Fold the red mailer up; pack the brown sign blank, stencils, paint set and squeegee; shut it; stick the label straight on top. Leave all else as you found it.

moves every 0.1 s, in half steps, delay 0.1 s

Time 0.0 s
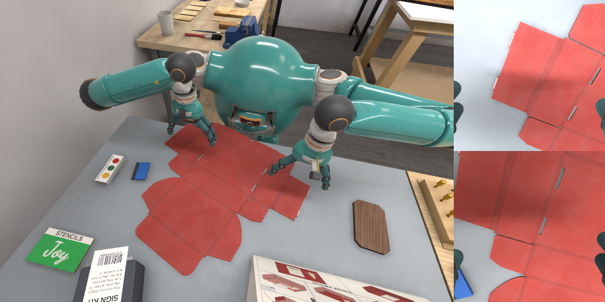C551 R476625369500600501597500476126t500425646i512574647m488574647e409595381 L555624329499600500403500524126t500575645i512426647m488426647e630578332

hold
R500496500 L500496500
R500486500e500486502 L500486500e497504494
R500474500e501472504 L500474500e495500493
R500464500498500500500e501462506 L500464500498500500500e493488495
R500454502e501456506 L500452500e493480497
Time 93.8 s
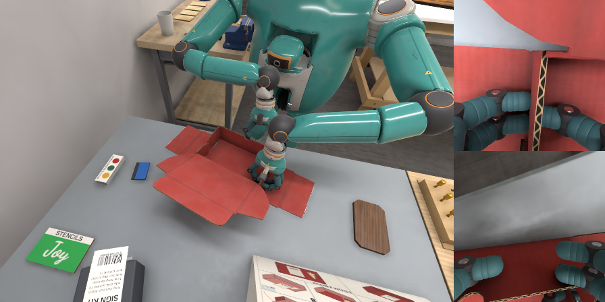C551 R537641373505596474587483453045t500469630i512531630m488530631e470587425 L535650339494599489414500551000t500510628i512495629m488495631e609569334

hold
L504510501487500506500
L504510501472500515500
L504510501468500517500
L504510501468500517500
L502510502469500519500
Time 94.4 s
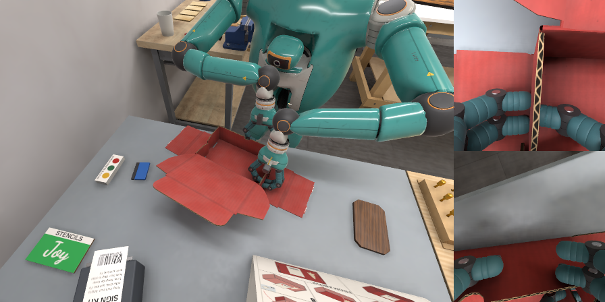C551 R537641373505596474587483453045t500469630i512531630m488530631e470587425 L535650338483594470414501551000t500510628i512495631m488495629e612570333

L502510502469500519500
L502512502469500519500
L502512500474500516500
Lm500504500
Rm500500499 L500514500496498503500
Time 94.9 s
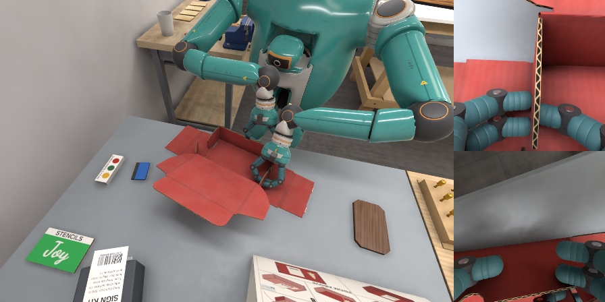C551 R537641373505596474586483453045t500469630i512531630m488530631e470587425 L535649338469580448414501551000t500511630i512495631m488496627e615576335

Lt500493496m500503502
hold
hold
Rm500501500 Lm500502503
hold
Li500503498
Lm500501504
Rm500501501
Lt500494495
L500516500t500492494i500504497
Lt500488491i500508495m500504502
L500518500t500486491i500511493m500510497
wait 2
R489486528
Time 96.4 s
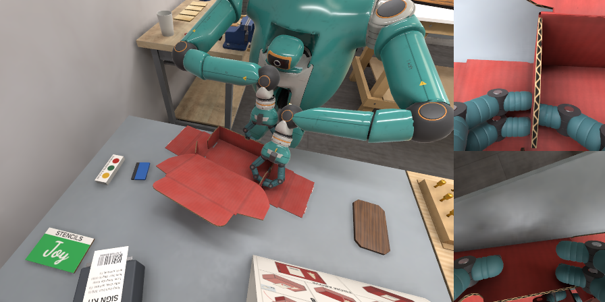C551 R537641373505596474587483453045t500469630i512531630m488530631e470587425 L535649338470579447414501551000t500511629i512496630m488495627e614576335

R477466555 L500522500
R458438550502494500500 L500524500
R440420526502486502500m500499500 L500526500
R416432498505478503500
R398458474505476503500
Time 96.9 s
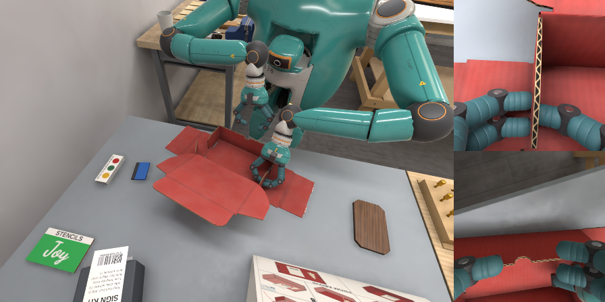C551 R526626382506596474590484459045t500469630i512531630m488531631e460580432 L535649338470579447414501551000t500511629i512496630m488495626e614576335

R390482460505476503500
R389494452503476504500
R390498447503476504500
R392504449503476504500
R403530453500484502500
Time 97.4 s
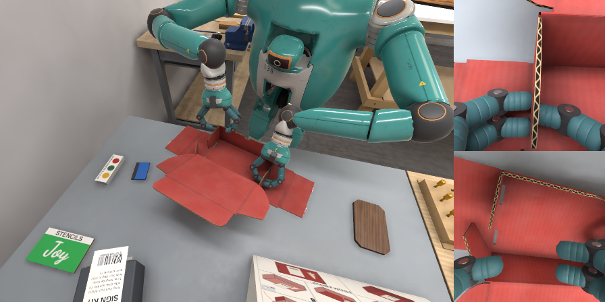C551 R496623371508598480597488480045t500468630i512531630m488530631e449570443 L535649338470579447414501551000t500511629i512496630m488495626e614576335

R420558461
R453574473
R481576485
R494566489
R501550494
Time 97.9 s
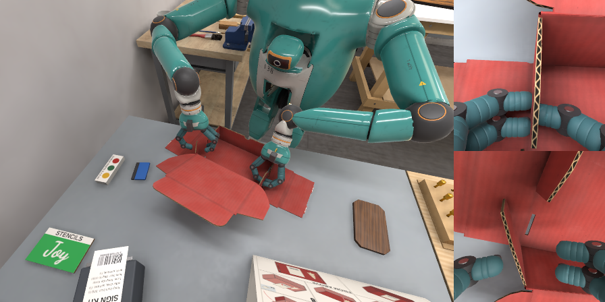C551 R482641364509598480598488485045t500468630i512531630m488530631e451577444 L535649338470579447414501551000t500511629i512496630m488495626e614576335

R520526509498500502500
R540510520494500503500
R553502513493494505500e500502502
R559504500491488508500e508502485
R558504482489480510500
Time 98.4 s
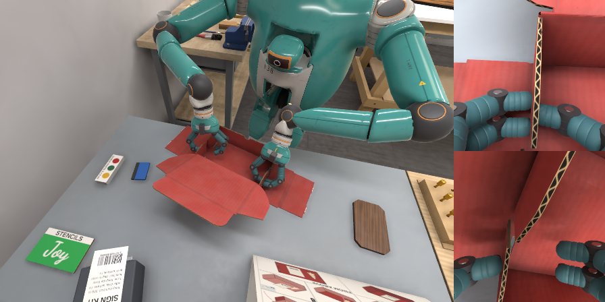C551 R491644366506597476599491489045t500468630i512531630m488530631e451580445 L535649338470579447414501551000t500511629i512496630m488495626e614576335

R550506469492476512500t500501499
R534504462492474512500
R518506463494478511500
R507502466497486507500
R501502471
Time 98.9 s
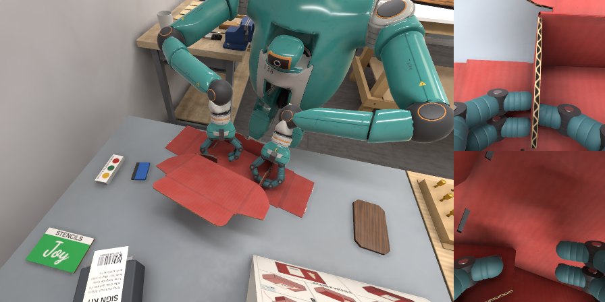C551 R501645358502595470599501511045t500469629i512531630m488530631e457580435 L535649338470579447414501551000t500511629i512496630m488495626e614576335

R499502482
R497500496500502498500
R493498517501508496500 L502526500
R488500537505514493500
R478500538507518493500t500500501
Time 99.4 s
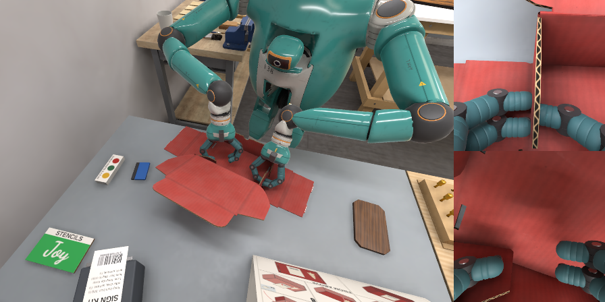C551 R501645359503595470600499506044t500469629i512531630m488530631e457581436 L535649338470579447414501551000t500511629i512496630m488495626e614577335

R468500528507518491500
R467498522507518491500
R465500520509518490500
R457500509509514490500
R451500500509510492500
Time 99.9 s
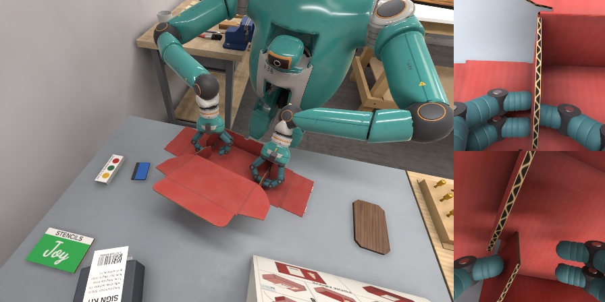C551 R491644367507597476599490488044t500469630i512531630m488530631e451580445 L535649338470579447414501551000t500511629i512496630m488495626e614577335

R467500497505506495500
hold
hold
hold
hold
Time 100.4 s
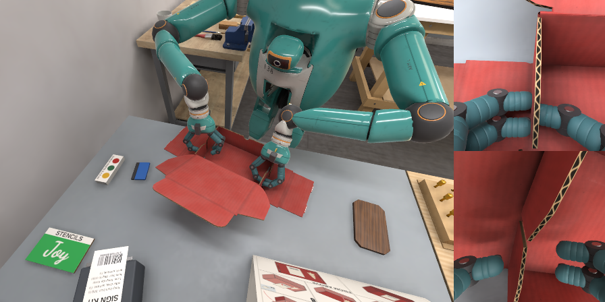C551 R487644367508597478598488485044t500469630i512531630m488530631e451579446 L535649338470579447414501551000t500511629i512496630m488495626e614577335

R500468498
R496432501502502500500
R480416512504506497500
R462422529509514494500
R439452549513522492500 L502528500
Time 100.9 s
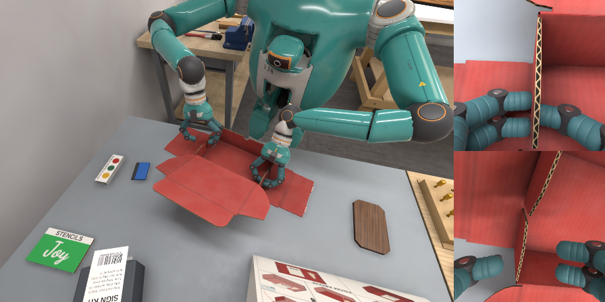C551 R484629369508598480597488481044t500469630i512531630m488530631e448573447 L535649338470579447414501551000t500511629i512496630m488495626e614577335

R419486562516526489500
R412508569518528489500e477482569
R414518567516528489500
R429550550511522494500
R448582531508514497500
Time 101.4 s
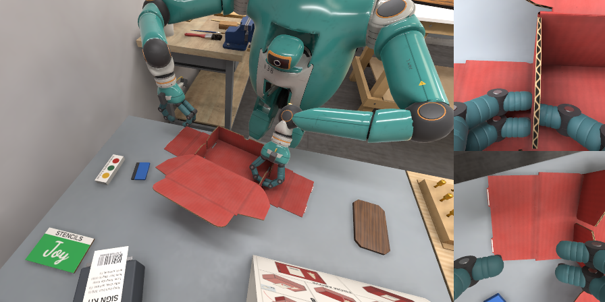C551 R461630388514599491587484454044t500469630i512531630m488530631e441568466 L535649338470579447414501551000t500511629i512496630m488495626e614576335

R470588515
R488578504
R496564499
R498548498
R500526498
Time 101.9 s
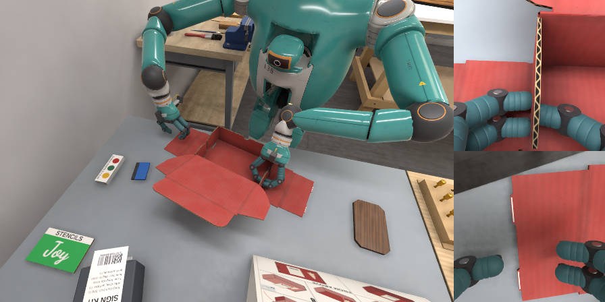C551 R458650390514599493586484452044t500469630i512531630m488530631e443577467 L535649338470579447414501551000t500511629i512496630m488495626e614576335

hold
hold
R497502496
R497506496
R500510498
R500510498
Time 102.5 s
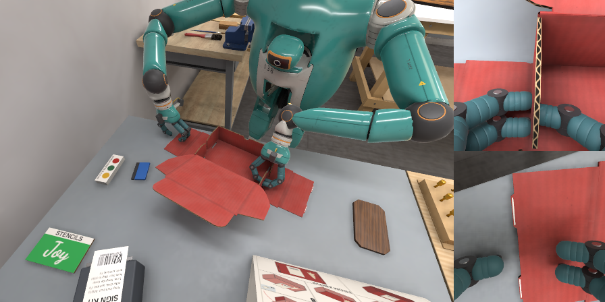C551 R457651390514599492586484452044t500469630i512531630m488530631e443577467 L535649338470579447414501551000t500511629i512496630m488495626e614576335

R500510498
R500502498t500499500
R500500498
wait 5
R500502498
R503504495
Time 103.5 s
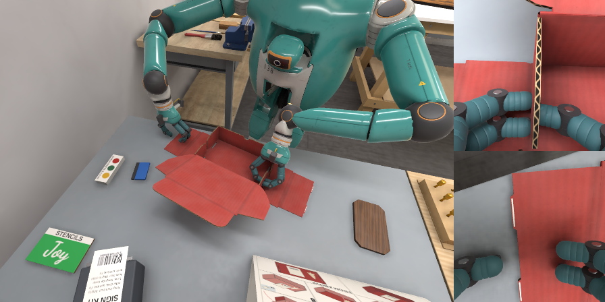C551 R458652390514599492586484452045t500468630i512531630m488530631e443578467 L535649338470579447414501551000t500511629i512496630m488495626e614576335

R507504495
R507502493
R509502492
R509502492
R509502492
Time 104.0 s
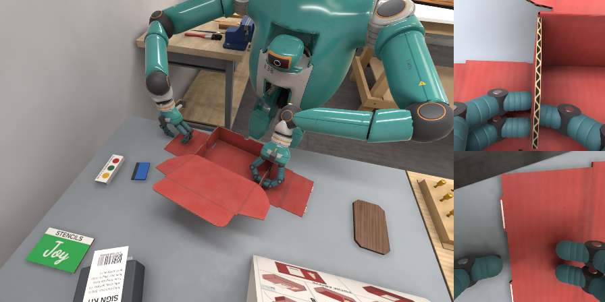C551 R460652389514599492586484452045t500468630i512531630m488530631e444578465 L535649338470579447414501551000t500511629i512496630m488495626e614576335

R507502493t500501500
R507502493
R509502492
R511502492
R498502498
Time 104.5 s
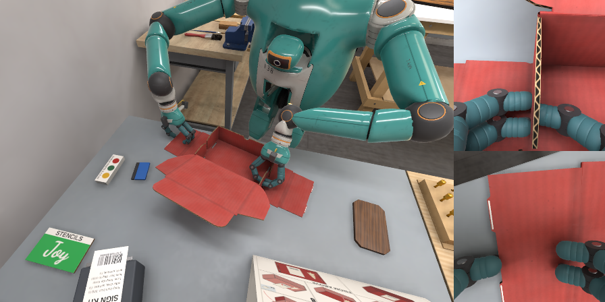C551 R462652388513599492586485452047t500466630i512531630m488530631e444579464 L535649338470579447414501551000t500511629i512496630m488495626e614576335

hold
Rt500503499
hold
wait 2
R505504495
R511504492500502500500
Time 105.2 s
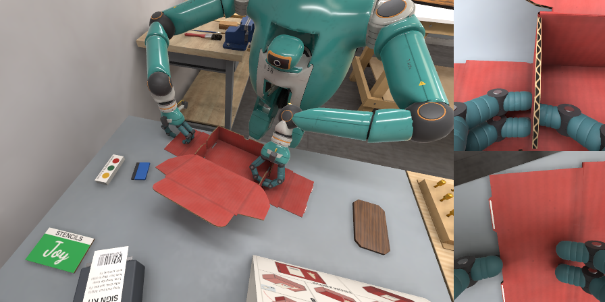C551 R461652388514599492586484452046t500468630i512531630m488530631e444579464 L535649338470579447414501551000t500511629i512496630m488495626e614576335

R511500492
R509496492
R507490495t500505499
R507484495t500506498
R509478492t500507498
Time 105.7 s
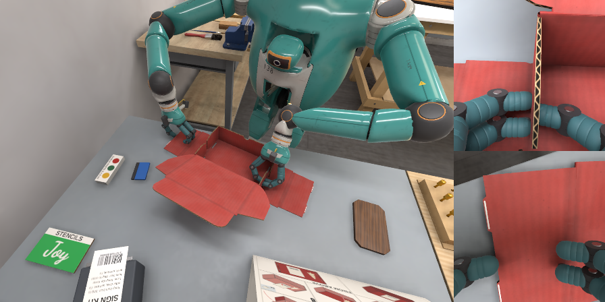C551 R462649388513599492586485451049t500464630i512531630m488530631e444578464 L535649338470579447414501551000t500511629i512496630m488495626e614576335

R513474492t500508498
R518472489t500509497
R524470486t500510497
R528472483t500511497
R531476481
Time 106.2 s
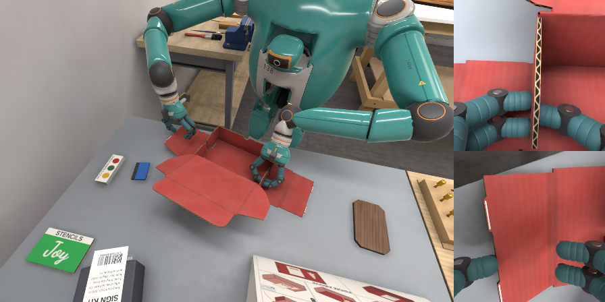C551 R465641386513599492586485451048t500465630i512531630m488530631e443574462 L535649338470579447414501551000t500511629i512496630m488495626e614576335

R537480478t500512497
R531490481
R492512503t500508500
R452534526t500503502
R444558530t500500504
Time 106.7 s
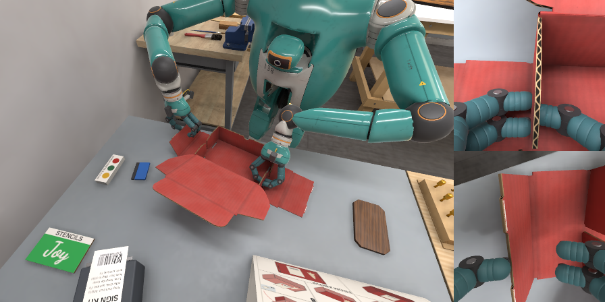C551 R466639385513599492586485451037t500476626i512531630m488530631e444574461 L535649338470579447414501551000t500511629i512496630m488495626e614576335

R459568521t500498503
R479552510t500494502
R498530498500500500500t500493501
R512508490494500491500
R522494486488500480500
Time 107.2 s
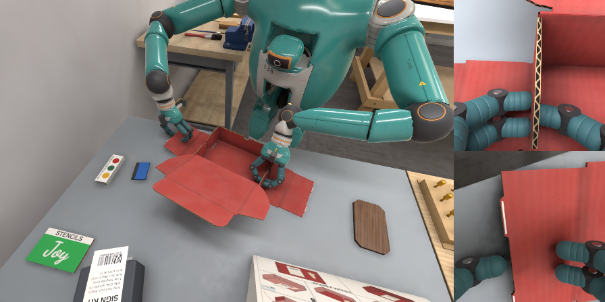C551 R461650388517598491585481452043t500470629i512531630m488530631e444579466 L535649338470579447414501551000t500511629i512496630m488495626e614576335

R523488482486500474500
R525488482486500474500
R533490478485500472500
R537486478483500470500e504514510
R529474489486500476500
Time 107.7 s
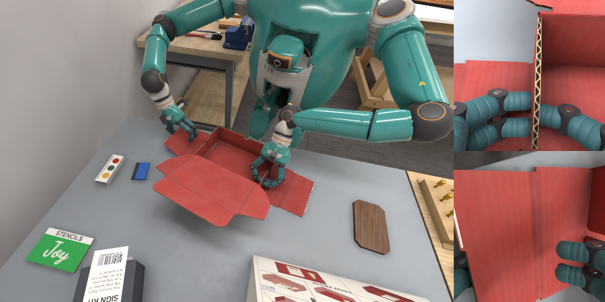C551 R469647384539590478578456455045t500469630i512531630m488530631e444582469 L535649338470579447414501551000t500511629i512496630m488495626e614576335

R519458503491500485500
R529442503497498492500
R541432493
R554434485
R564446481
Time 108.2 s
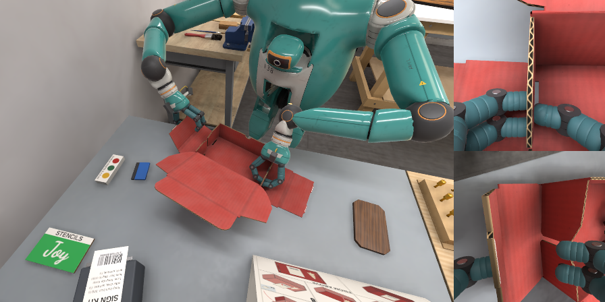C551 R478632383547584473573446459046t500467630i512531630m488530631e443579472 L534649338469579447414500550000t500511629i512495631m488495626e614576335

R571458476
R569470474
R553476477t500502499
R539480479t500502499
R539490477503500504500
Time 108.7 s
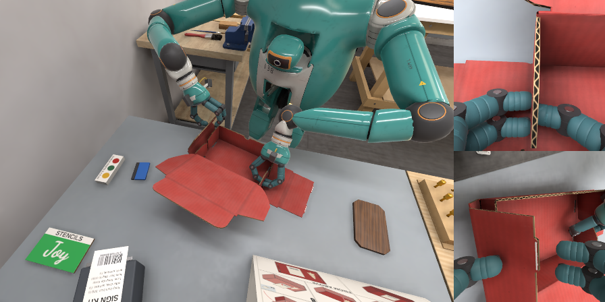C551 R495621377547584473573446459045t500468629i512531630m488530631e444577464 L534649338469579447414501551000t500511629i512496630m488495626e614576335

R544504472506500509500t500502500e511492447
R544518470508500511500
R538530473506502511500
R529540479506502509500
R522540484506500509500t500500501
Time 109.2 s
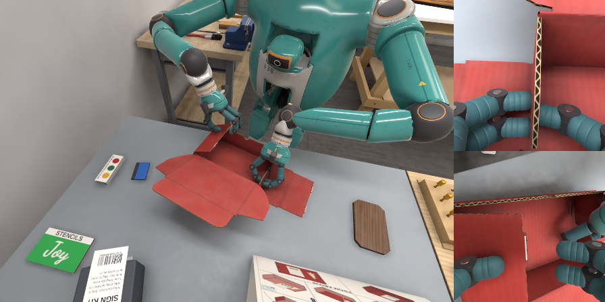C551 R507626371538590478578456455044t500470629i512531630m488530631e449577448 L534649338470579447414501551000t500511629i512496630m488495626e614576335

R512528490
R501510496t500500501
R487490506497500492500
R472472513491500485500
R464466518491500481500t500499500
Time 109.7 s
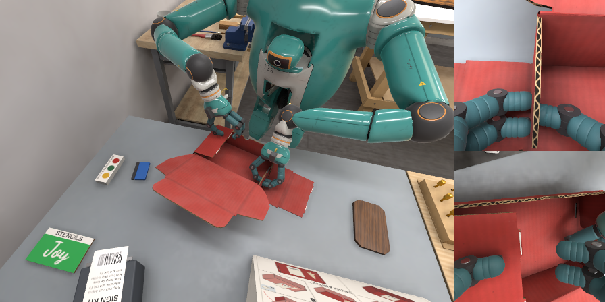C551 R506626371540589477577454456043t500470629i512531630m488530631e448577450 L534649338469579447414501551000t500511629i512496630m488495626e614576335

R461464521491500481500t500498500
R442476530491500485500
R421490539492500487500
R415496547494500489500
R415498547496500490500
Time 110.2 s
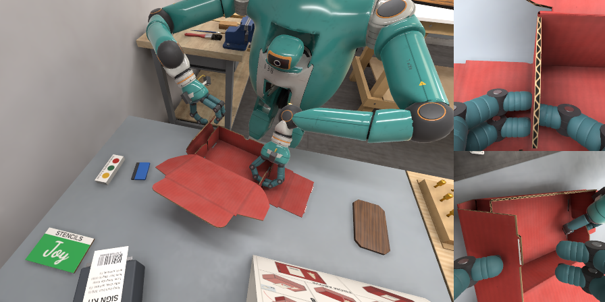C551 R491620380550581471570442460045t500468629i512531630m488530631e443576466 L534649338469579447414501551000t500511629i512496630m488495626e614576335

R418502542497498494500e492484562
R423508539e494482552
R425510539
R427516539
R441540532
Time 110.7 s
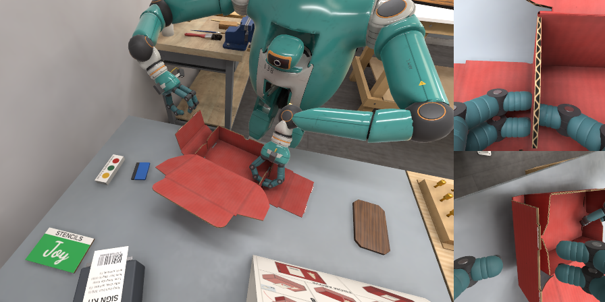C551 R468621393553579470569439461045t500468629i512531630m488530631e441573484 L534649338469579447414501551000t500511629i512496630m488495626e614576335

R457562521
R477546510
R492518501
hold
hold
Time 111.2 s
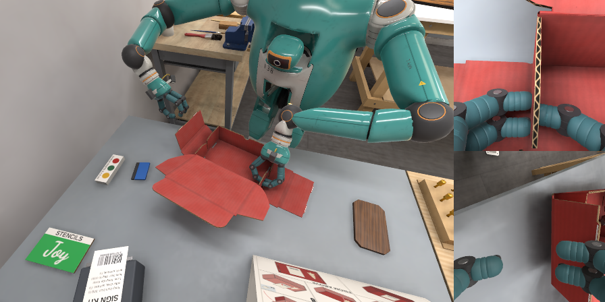C551 R462630396553579470569439461045t500468629i512531630m488530631e442576487 L534649338469579447414501551000t500511629i512496630m488495626e614576335

R511538490
R525570480
R547560468
R564528459e505522467
R564506461e503508467
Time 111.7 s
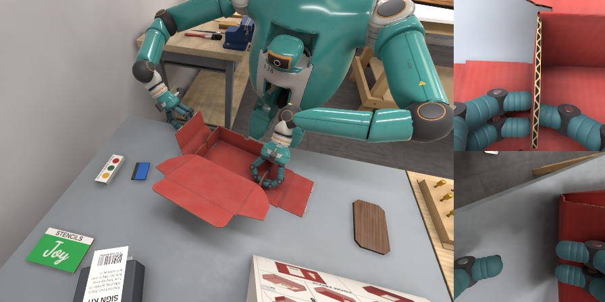C551 R470640392554579470569439461045t500468629i512531630m488530631e444582483 L534649338470579447414501551000t500511629i512496630m488495626e614576335

R553494467
R550490469
R548492470
R550490469502500502500m500501499
R550488469505502507500
